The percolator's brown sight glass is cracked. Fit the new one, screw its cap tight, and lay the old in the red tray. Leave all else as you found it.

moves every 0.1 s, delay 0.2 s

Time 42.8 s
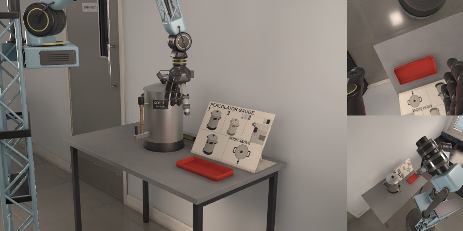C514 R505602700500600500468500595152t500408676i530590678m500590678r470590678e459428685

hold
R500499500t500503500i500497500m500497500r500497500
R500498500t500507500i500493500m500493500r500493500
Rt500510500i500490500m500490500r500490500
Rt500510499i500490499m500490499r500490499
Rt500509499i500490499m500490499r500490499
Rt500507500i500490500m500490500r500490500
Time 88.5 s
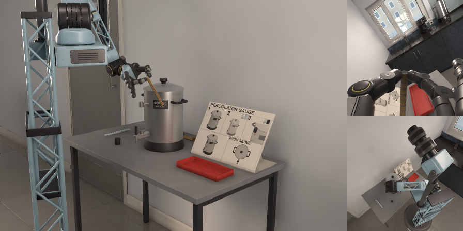C514 R465584773559509420432560457007t500482675i530599675m500513677r470608670e375473825

R523527480521523490500
R525528482522523489500e552499498
R526529483522523489500
R526531483522522490500
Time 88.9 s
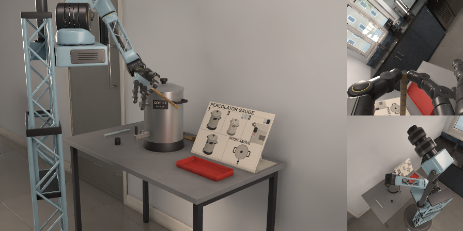C514 R473596764533528410436577501007t500482675i530599675m500513677r470608670e398475827

R528533484522522491500
R529534485523522491500
R529534487522522491500e563493478
R528534488522522491500e554499480
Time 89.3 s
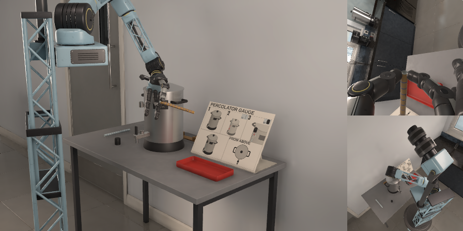C514 R484611757509552415457579544007t500482675i530599675m500513677r470608670e422474824

R527534489521522490500e547505482
R528534490521523489500e546506480
R527534490520524489500e547507477
R526532490520524489500e548505473
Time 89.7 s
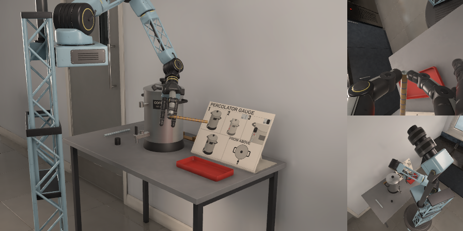C514 R496627752493575435489564576007t500482675i530599675m500513677r470608670e446475816

R524530493519523489500e548502469
R522529494518522490500e549502465
R519528495516521491500e547502463
R517528496515520491500e546502460
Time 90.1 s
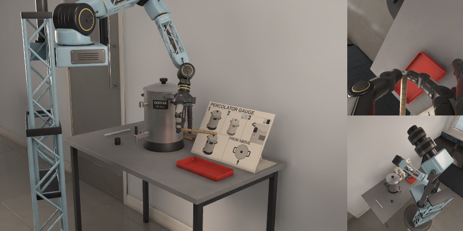C514 R507641749488592462528540587007t500482675i530599675m500513677r470608670e465479806

R515528497514518491500e546502455
R512528497512516493500e541506458
R510529498510514494500e535511463
R509530500509512494500e533514463
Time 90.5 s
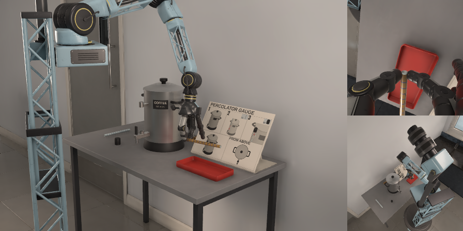C514 R515652748492598482555519581007t500482675i530599675m500513677r470608670e483482791

R506528500507508496500e527516469
R503525500505505498500e518517480
R500516501503502499500e509514491
Re503505497
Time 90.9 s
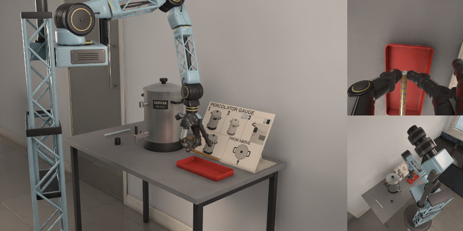C514 R521666747499600497572503569007t500482675i530599675m500513677r470608670e496488777

hold
R499500500
R500501501
R500509503
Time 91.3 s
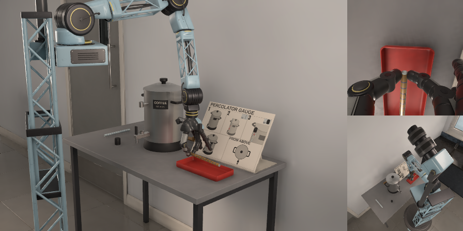C514 R521670748499600500574500568007t500482675i530599675m500513677r470608670e498492775

R501519505
R501524503
R501523502t500515494i500500499m500478490
R500518501t500506498i500500499m500491497
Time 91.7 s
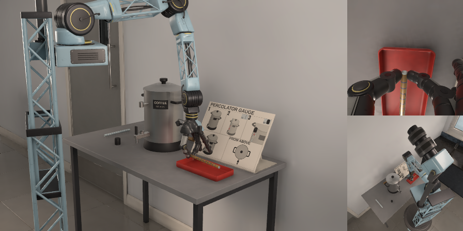C514 R521675749499600500574500568007t500482675i530599675m500513677r470608670e499496775

R500512500t500499500i500501500m500500501
R501505500i500501500m500500499
Rt500499500m500500499
Rm500500499
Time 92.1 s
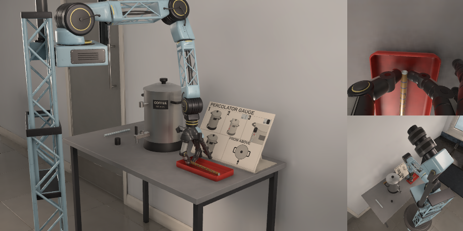C514 R521682749499600500574501568008t500482675i530598675m500513678r470608670e500503775

Rt500498500m500502500
R500500500t500493500i500506497m500508500r500504497
Rt500492500i500515491m500509500r500509493
Rt500495500i500515490r500513490
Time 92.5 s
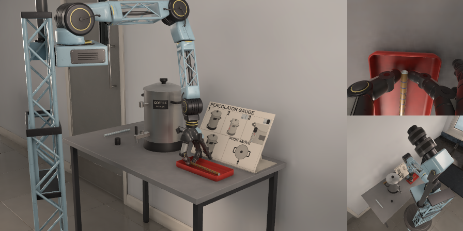C514 R521683749499600500574500568012t500480675i530599675m500515677r470608670e500504775

R499500501i500512492r500511491
Ri500511491r500508493
Ri500510492r500505496
hold
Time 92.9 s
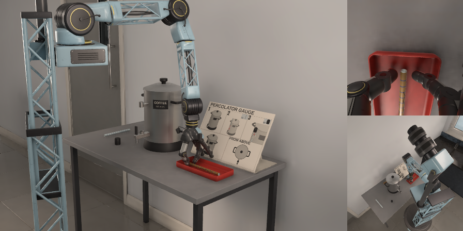C514 R521683749500600500574500568027t500473676i530614665m500524677r470619661e500504775

Rr500501499
Ri500501499
R500498500r500501499
R500495500
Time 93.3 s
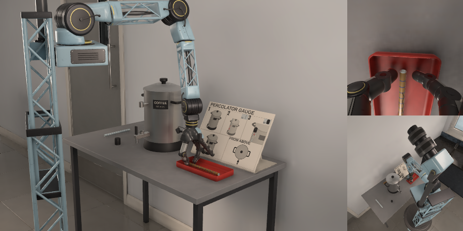C514 R521683749500600500574500568028t500473676i530624657m500524677r470624657e500504775

R500489500r500504496
R500483500i500502498r500503497
R500480500
R500481499
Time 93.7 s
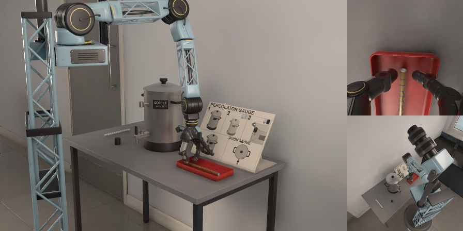C514 R521682749500600500574500568028t500473676i530623659m500524677r470623659e499501775

R500483500i500503497
R499488500500500500500
R500494500
hold
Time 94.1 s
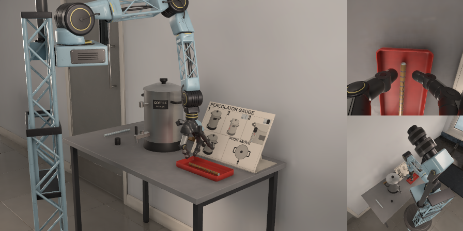C514 R521673749500600500574500568028t500473676i530623659m500524677r470622659e499493775

hold
Rt500498501m500502501
Rt500485506m500515505
Rt500462507m500537506
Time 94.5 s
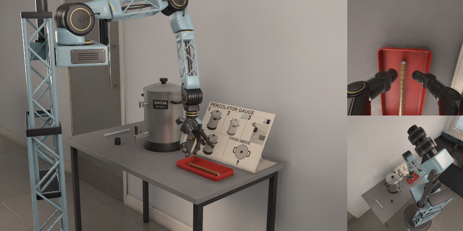C514 R521671749500600500574500568028t500473676i530622659m500524677r470622659e498492775

Rt500447502m500549502
Rt500448494m500546496
Rt500466493m500532494
hold
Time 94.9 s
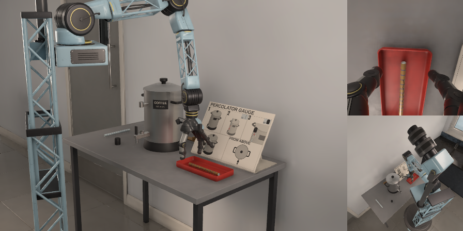C514 R521671749500600500574500568111t500432683i530622659m500567684r470622659e498492775

hold
hold
R497485501502499500500t500501499i500502498m500498500r500502498
R494468504505497500500t500505500m500494500
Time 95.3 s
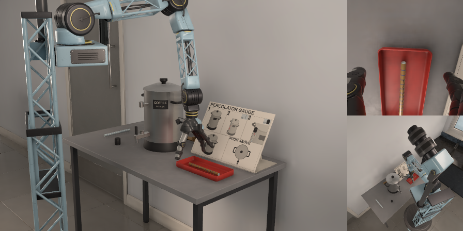C514 R521671749500600500574500568152t500409677i530622659m500590678r470622659e498492775

R489453507508495499500t500508500m500491500
R484446509511494499500t500510499m500490499
R481443512513492500500t500510499m500490499
R479444514513491500500t500508499m500490499
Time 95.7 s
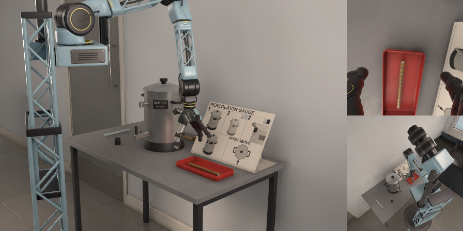C514 R518656752501600509570493571143t500415677i530621660m500582679r470621660e496480774

R478446515513491500500t500507500m500490500
R476447517513490500500t500506500m500490500
R474448520513489500500t500507500m500490501
R472450522512488500500t500507499m500489500
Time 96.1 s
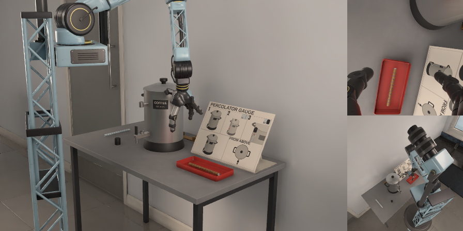C514 R509632758501596527559478577120t500425676i530621660m500568678r470621660e490458769

R469453524510487500500t500508500m500489500
R466457527508487500500t500508500m500489500
R463462532506486500500t500509500m500489499
R461468535504485499500t500509500m500489494e463469506
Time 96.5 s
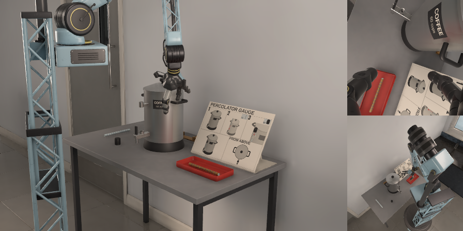C514 R496611768497591542544464582098t500433676i530621660m500555678r470621660e481438763

R458475538501484499500t500509500m500489488e460474512
R456482540499484498500t500509500m500489485e461479515
R457489542498484498500t500509500m500490489e463484518
R456496542497485498500t500509496m500491494
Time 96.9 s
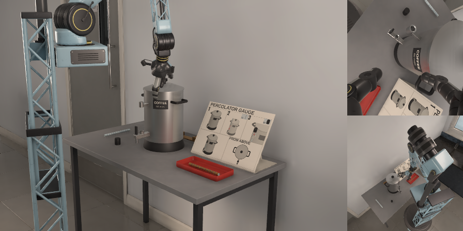C514 R479598784489590543524460589073t500443676i530621660m500539669r470621660e465425765

R457503544496485498500t500510491m500490498
R457509544495486498500t500511486m500494499
R459516544495487498500t500510485m500496499
R461520544496488498500t500510490
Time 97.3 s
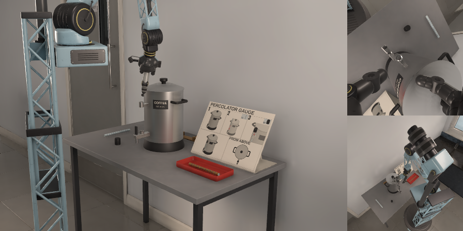C514 R460597802484592535502465594048t500456670i530621660m500527661r470621660e449420774

R463524543496488499500t500508495
R464528541497489499500t500507499m500499500e480525537
R466531540497490498500t500506500
R467533540498490498500t500498501m500497499
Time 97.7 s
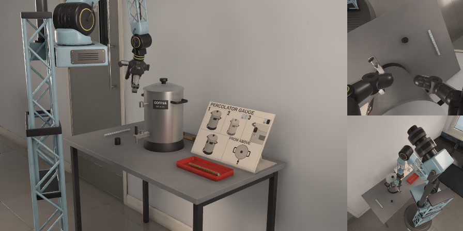C514 R443607821480595525484472595034t500468657i530621660m500525660r470621660e440427788

R467534540498490498500t500501499i500500499m500493497r500500499
R468536539498490498500t500502500i500503497m500500501r500503497
R468536539499490497500t500504499i500503497m500498499r500503497e471537534
R468537538500490497500t500502501m500504502e466537532
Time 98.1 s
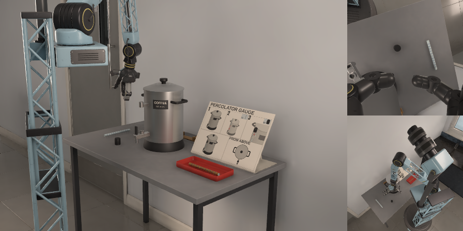C514 R428622838479596517469477592027t500470657i530619662m500521658r470619662e431440804

R468537537500490496500i500505496r500505496
R469538537500490495500
R469539537501490495500
R469540536501490495500i500504496r500504496e455543520
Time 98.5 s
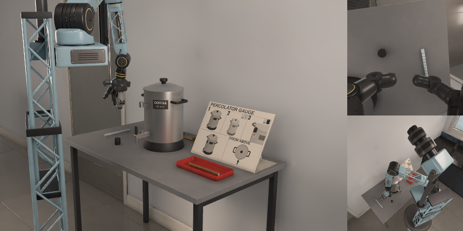C514 R414638854481597512454480587028t500473658i530620661m500524660r470620661e416457819

R471542534501490495500i500503497r500503497e452546517
R471543532502491494500e455550514
R476545527502492495500i500504496r500504496e465549510
R481544521502493496500e474548507
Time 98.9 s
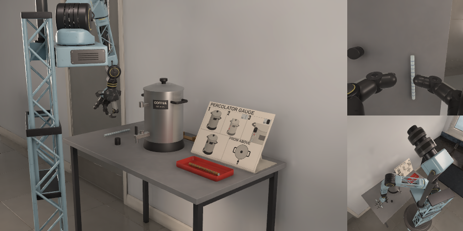C514 R401656869486599509440484579029t500473658i530622659m500525660r470622659e394477828

R490536513
R496525506502499499500
R500512502
R501503501501500500500
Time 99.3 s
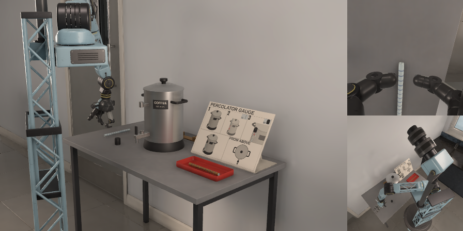C514 R393674877490599509433487573029t500473658i530622659m500525660r470622659e380497831

hold
hold
R500510498
R500521498
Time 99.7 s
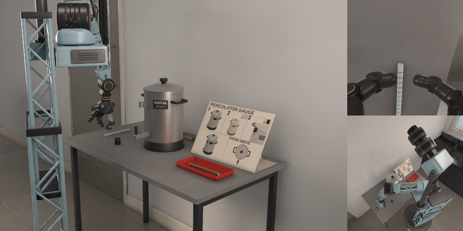C514 R393676877490599510433486573029t500473658i530622659m500525660r470622659e381500832

R500525498e504524502
R501521500t500502500i500502498m500498500r500503498e503520501
R500515499t500505500m500495500e502516501
R501510499t500505500
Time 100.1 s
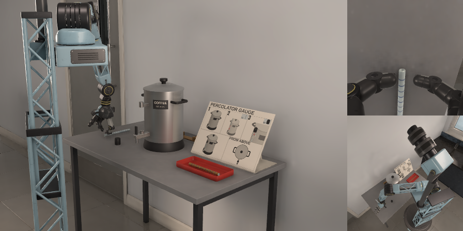C514 R393684877490599510433486573029t500473658i530622659m500525660r470622659e382507832

Rt500502499m500496498r500499500
Rt500499500m500499500r500501499
Rt500499500m500499500r500501499
R499500500t500503499i500501499m500493498r500497503
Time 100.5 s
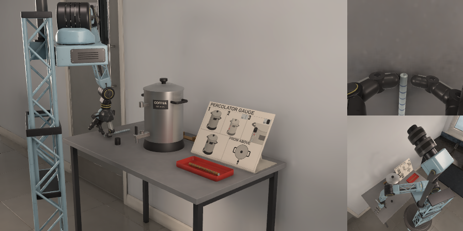C514 R394688876490599510433486573019t500477658i530621660m500520659r470623658e383511832

Rt500501500i500504497m500499500r500501500
Rt500504500m500497501
Rt500504500m500497501
Rt500505500m500496500
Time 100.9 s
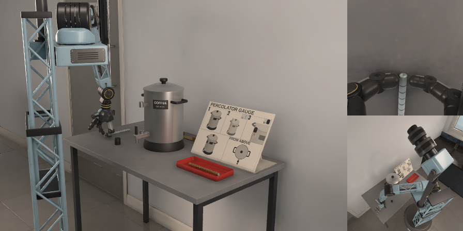C514 R393688877490599510433486573015t500478657i530621661m500516659r470623658e383511832

Rt500504500m500495500
Rt500504500m500495500
Rt500504500m500495500
Rt500502498i500499501m500495497r500498502
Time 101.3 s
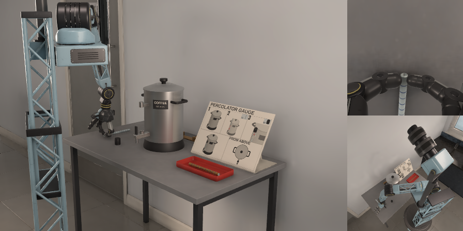C514 R393688877490599510433486573007t500482658i530625657m500512660r470625656e383511832

Rt500506495i500494505m500489492r500494505
Rt500510493i500493506m500482488r500493506
Rt500511493i500492506r500493506
Rt500513493i500492506m500482489r500492506
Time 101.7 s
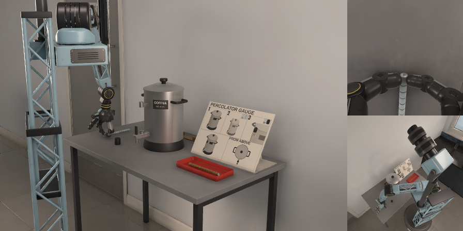C514 R393688877490599510433486573006t500482658i530621660m500511660r470621660e383511832

Ri500492506r500492506
Ri500492505r500492506
Rt500513492i500492505r500492505
Ri500492505r500494504
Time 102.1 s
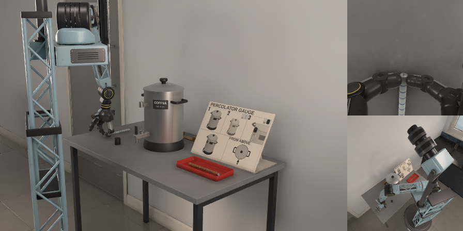C514 R393687877490599510433486573006t500482659i530612667m500511660r470612667e383511832

R500498499i500492505
R500486499i500492504r500496502
R501470498500500501500r500498501
R504454493499501506500i500496502r500498501e517457499
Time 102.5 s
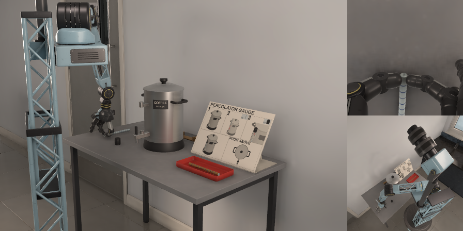C514 R393687876490599510433486573006t500482659i530602673m500511660r470606672e383511832

R507446485496501512500i500496501r500497501
R510443479494501517500
R512443474492501520500r500497501e541457492
R513445470489499521500r500496502e534466491
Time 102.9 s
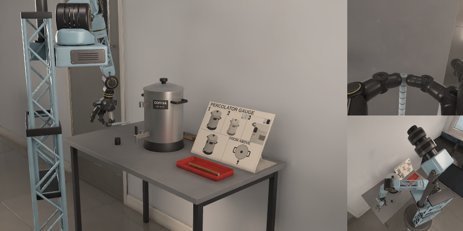C514 R394670873482598509435482574006t500482659i530596676m500511660r470602673e391494831

R513447469486498521500r500495502e527476492
R515448468483496518500e519482493
R516448469481493515500e511487495
R515448469479490512500e502491497
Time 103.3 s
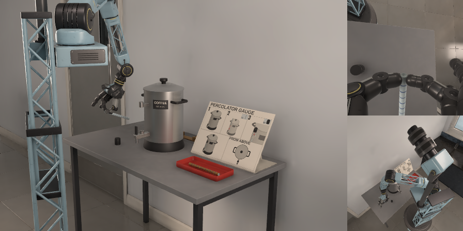C514 R400643859453588493441474577006t500482659i530594676m500511660r470596676e406477828

R515448470477487508500e493497500
R515450471475483505500e485502502
R516451472474480503500e481508504
R516454474474477501500
